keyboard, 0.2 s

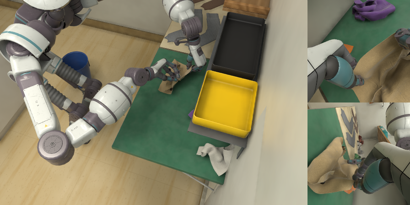R 96 1011 847, 77 63 -4, 23 -22 95, 0, tips 20 47 154, 31 62 155, 5 60 154. L 190 1067 950, -23 95 19, -71 -30 63, 0, tips 21 -48 155, 30 -63 155, 6 -62 154. Base. Camera 1918, -1 83 56, 100 1 0

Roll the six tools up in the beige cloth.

L> thumb 1 -12 -6 index -1 8 -4 middle 1 5 -3
